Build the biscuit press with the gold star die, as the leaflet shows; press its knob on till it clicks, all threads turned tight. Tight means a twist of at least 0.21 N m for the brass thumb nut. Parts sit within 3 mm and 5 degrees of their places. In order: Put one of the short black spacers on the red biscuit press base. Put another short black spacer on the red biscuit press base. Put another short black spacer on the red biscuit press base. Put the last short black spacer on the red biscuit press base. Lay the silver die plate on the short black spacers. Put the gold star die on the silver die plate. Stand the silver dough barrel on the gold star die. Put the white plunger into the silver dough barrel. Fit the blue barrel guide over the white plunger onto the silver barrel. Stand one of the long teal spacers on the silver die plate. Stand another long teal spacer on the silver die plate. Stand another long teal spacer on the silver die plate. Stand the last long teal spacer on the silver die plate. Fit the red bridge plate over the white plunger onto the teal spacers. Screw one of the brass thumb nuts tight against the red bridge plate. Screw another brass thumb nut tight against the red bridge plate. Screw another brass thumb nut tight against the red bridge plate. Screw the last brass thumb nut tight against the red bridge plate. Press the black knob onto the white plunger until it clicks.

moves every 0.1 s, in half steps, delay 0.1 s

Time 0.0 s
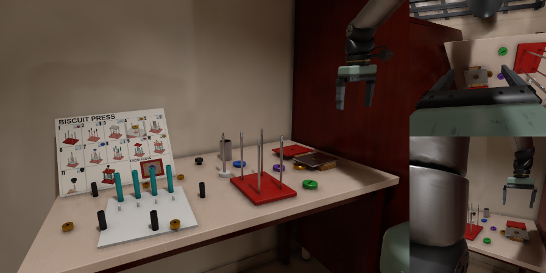C513 R619529442500600500406500466110e620434359

hold
B500503500
B500513500
B500525500
B500537500
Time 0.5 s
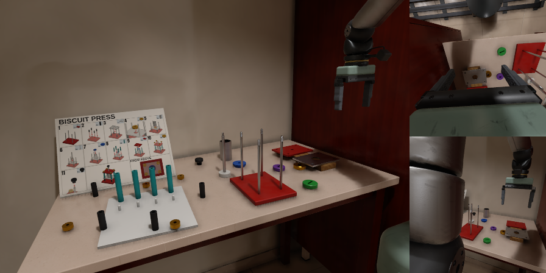C513 R616529441500600500406500466110e618434359

B500547500
B500555500
B500560501
B500563501
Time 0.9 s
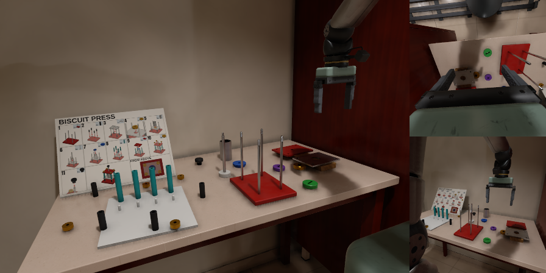C513 R596529434500600500406500466110e599434352

B500563500
B500560500
B500555500
B500549500
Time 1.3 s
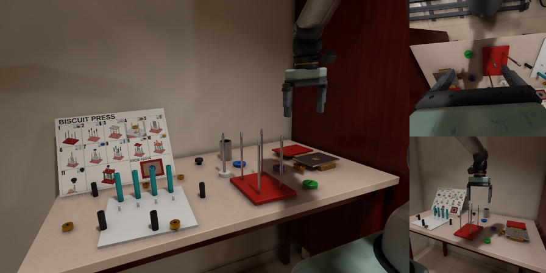C513 R567529424500600500406500466110e568434341

B500540500
B500529500
B500517500
hold
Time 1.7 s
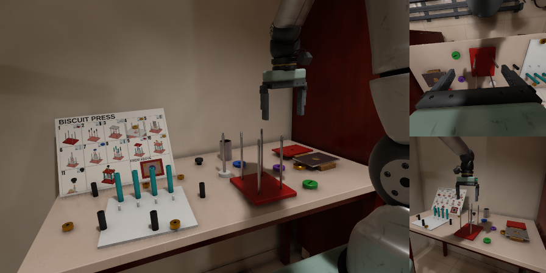C513 R554529419500600500406500466110e556434336

hold
R493502502500500500460 B500500500
R475506503498500499460
R452524507494500498460
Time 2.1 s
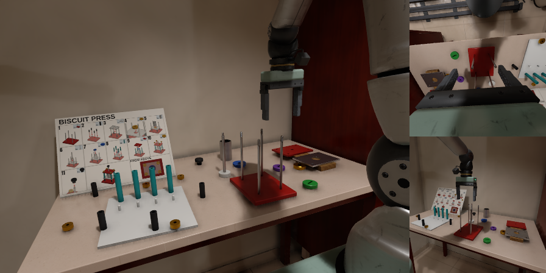C513 R551529419500600499406500466070e554434337

R435544511489500496470
R422556512487500495500
R418558513485500494500
R418560511483500495500
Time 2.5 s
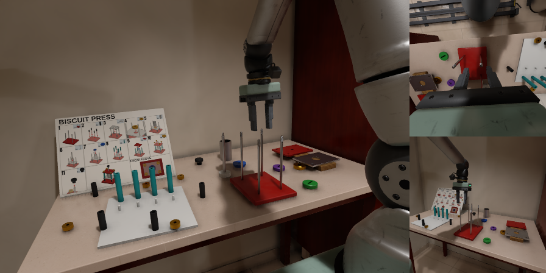C513 R535540422504599490406501466040e544440348

R418562511481500495500
R419562509481500495500
R419562509481500493500
R418562511483500493500
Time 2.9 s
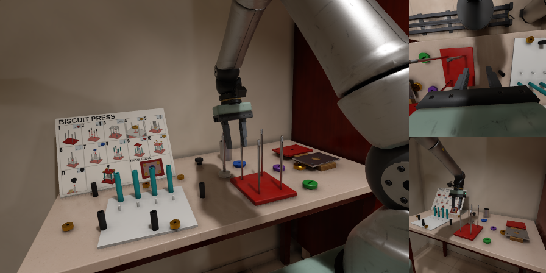C513 R517554424509596475406500466040e531451363

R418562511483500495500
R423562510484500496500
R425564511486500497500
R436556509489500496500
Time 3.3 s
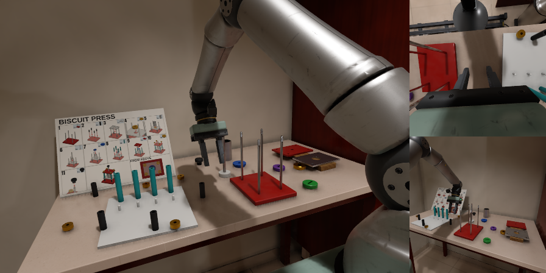C513 R502566426513593464406500466040e522463372

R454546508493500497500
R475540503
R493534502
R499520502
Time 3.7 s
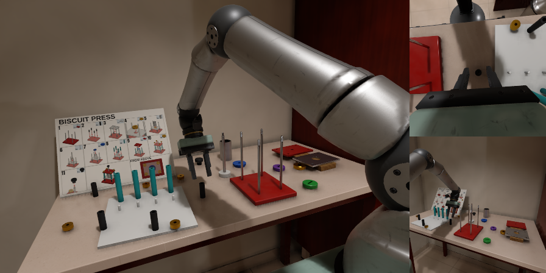C513 R493576427515590460406500466040e515476379

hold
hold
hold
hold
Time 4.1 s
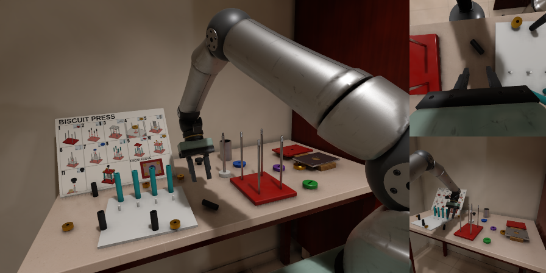C513 R493578427514591460406500466040e515477380

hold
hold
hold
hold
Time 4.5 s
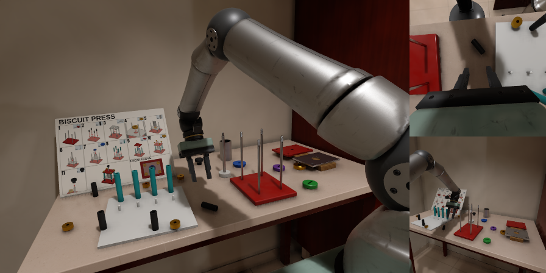C513 R493578427514591460406500466040e515477380

hold
R503476497511492504500
R505454493524482510500
R510454480535474516500
R514476469539468520500
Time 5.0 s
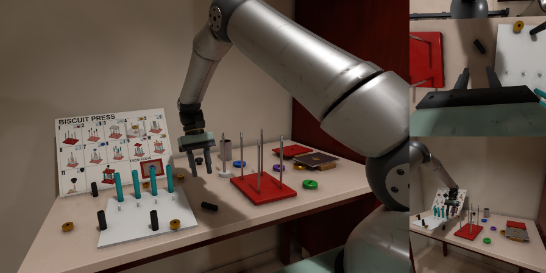C513 R494572426513595473409500458040e516469374

R518496460542464525500
R517514457541462531500
R515528456542460536500
R512532458537462536500e577462485
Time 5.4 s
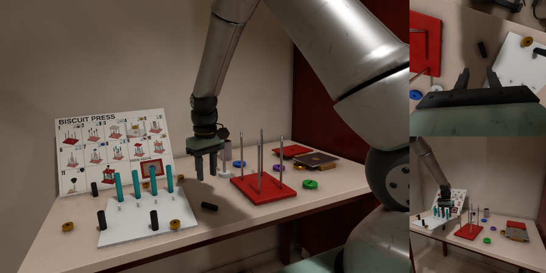C513 R498573416490599509427499431040e531448357

R511530466528472528500
R510528474520480521500
R507526477514484518500
R504528484510488513500
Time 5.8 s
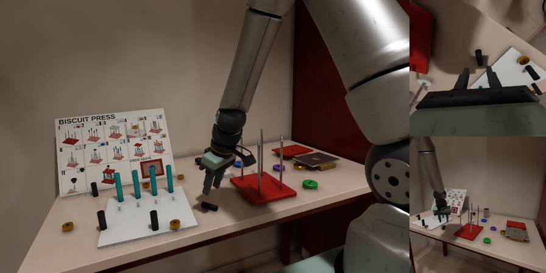C513 R500579410472594521440500420040e544446360

R500532494504494506500
R499526497501498503500
R500512500
hold
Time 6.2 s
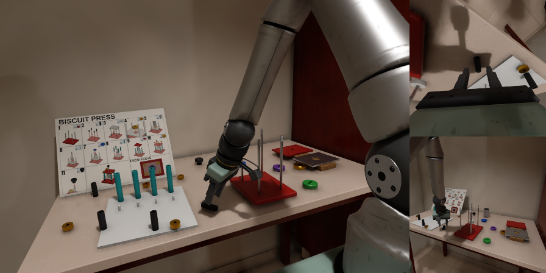C513 R500585408467591523443500418040e553450369

hold
hold
R500502500
R500514500
R500528500
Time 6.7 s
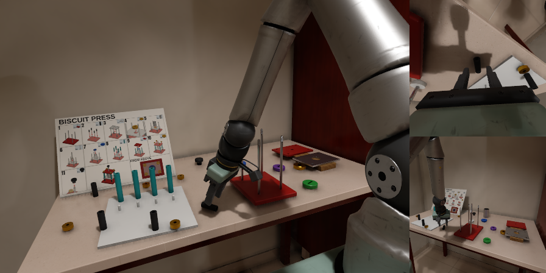C513 R500586408467591523443500418040e553451371

R500532500
R500528500
R500516500
hold
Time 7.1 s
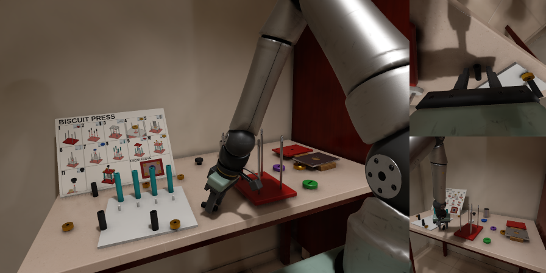C513 R500592408467591523443500418040e553456376

hold
R501500498500500500460
hold
hold
hold
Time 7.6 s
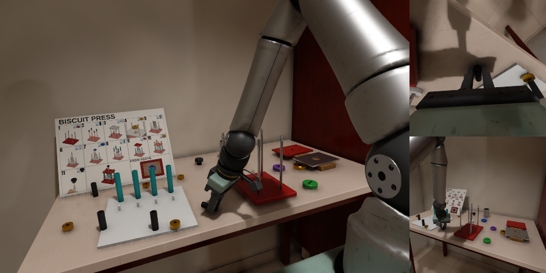C513 R500592408467591523443500418016e553456376

hold
hold
R502474501495500496500
R504448500491498490500
R509442499488496482500
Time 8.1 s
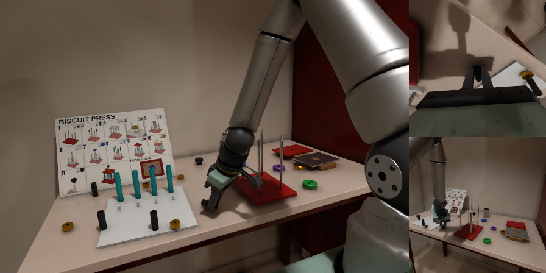C513 R501588408469593521443499418016e552454374

R513446501485496477500
R513446501484496474500
R517444500480494469500
R528436505474492456500
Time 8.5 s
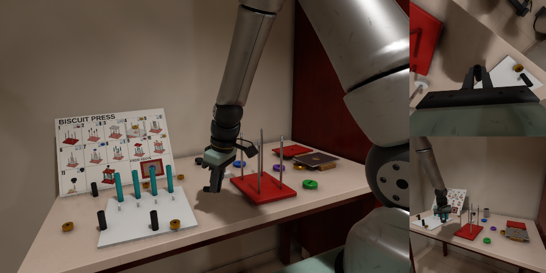C513 R503575408484598509446499416016e539445357

R540426507470492445500
R548424510467492442500
R551426513468492440500
R554428515468490438500
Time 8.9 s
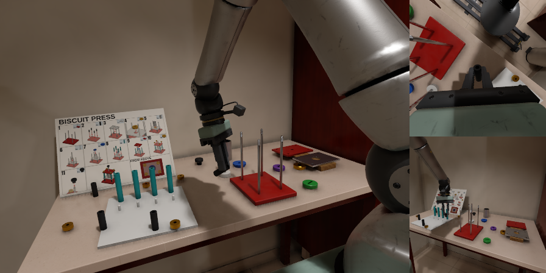C513 R513557410529594484452500412016e527448353

R556428516468490438500
R558428521470490439500
R563426525472490440500e455546532
R568424529473492442500
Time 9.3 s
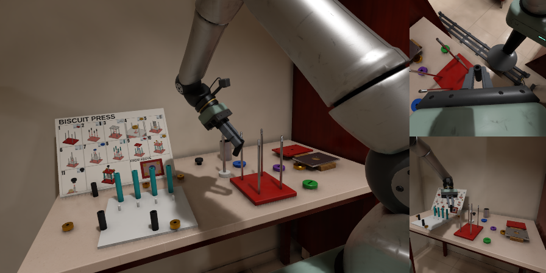C513 R526541414568567470459500409016e518456360

R567430531477492448500
R556454528484494464500
R536480518491496479500
R518510509495498490500
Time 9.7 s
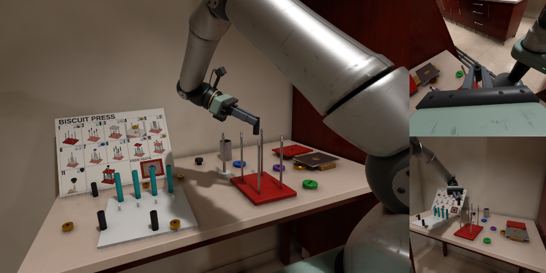C513 R537530419583543466462500407016e515461364

R506524502
R499518502
R500506500
hold
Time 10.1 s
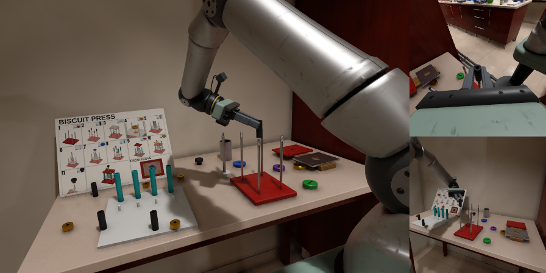C513 R538533420585540466463500407016e514464366

hold
hold
R499506502
R497514501
R497516501
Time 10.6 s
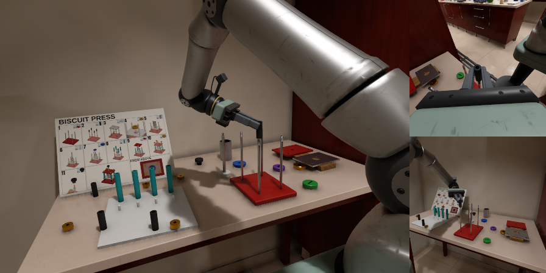C513 R538535420585541466463500407016e513464367

R500512500
R500508500
hold
hold
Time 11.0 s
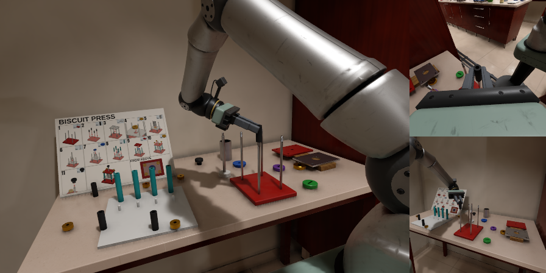C513 R538537420585540466463500407016e513465367

hold
R497506501500500496500
R495514502497500492500
R497518503
R499518502
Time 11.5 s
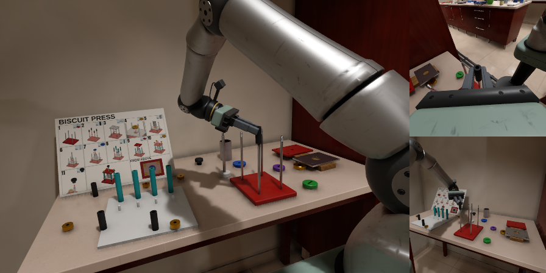C513 R537539420586537465463500407016e511468369

R498512499
hold
hold
R497500501500500500500
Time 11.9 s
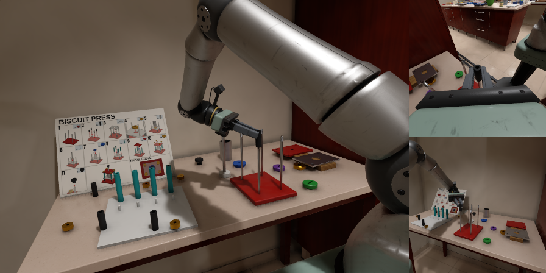C513 R537541420586537465463500407016e511469369

R499502502
R500514500502500505500
R503530499503500508500
R503552499502500505500
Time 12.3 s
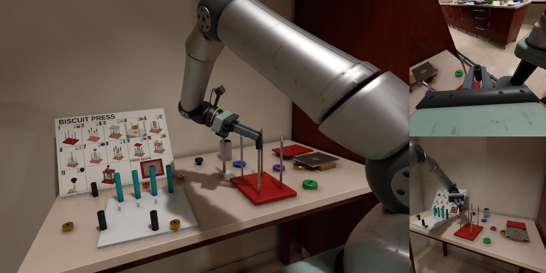C513 R538544420585540466463500407016e511469370

R500570500
R500580500
R500584500
R500586500
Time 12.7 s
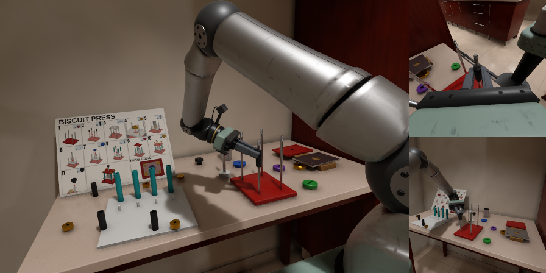C513 R538561420585540466463500407016e508478375

R500584500
R500572500
R500558500
R500540500
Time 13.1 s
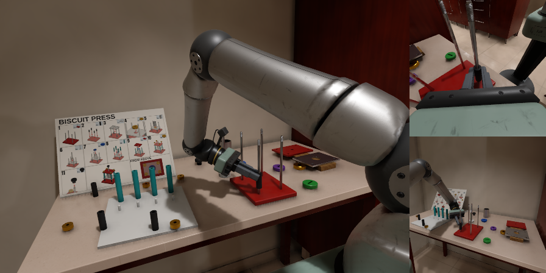C513 R538575420585540466463500407016e506487379

R500524500
hold
hold
R500504500499500502514
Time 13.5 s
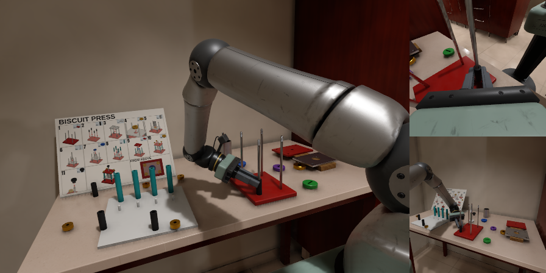C513 R538580420585540466463500407016e505490380

hold
hold
hold
hold
hold
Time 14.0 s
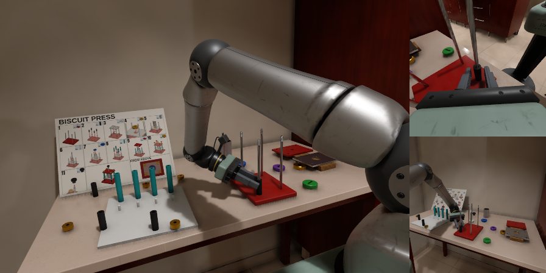C513 R538580420585540466463500407030e505491381

R483490506502500501510
R462482509
R443482497500498504500e481496482
R429484483502496507500
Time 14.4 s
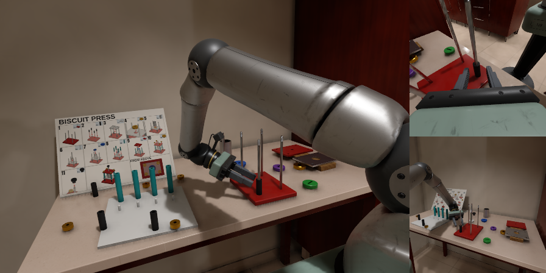C513 R532578421584541466463500407040e504490380

R417484470505494510500
R412486461506492513500
R412488457505492515500
R412490455505492515500
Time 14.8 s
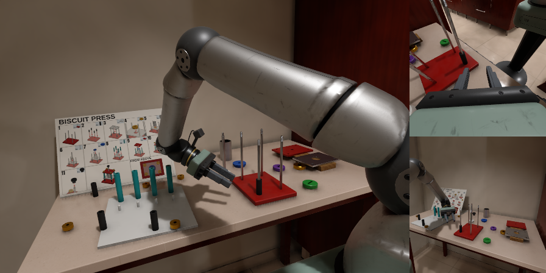C513 R511574413582551473469500405040e498484370

R415490454506492517500
R413490453505492519500
R414492451504492517500
R414494451504492517500
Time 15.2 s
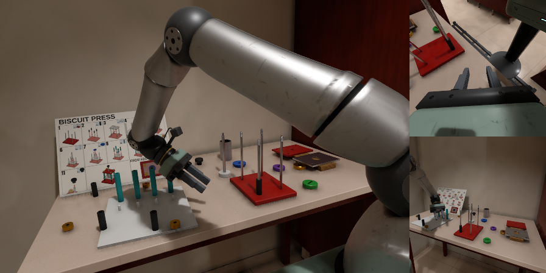C513 R495572404576561479474500403040e496480363

R415494449504492517500
R417494450502494516500
R417496450503494514500
R424498453502494512500
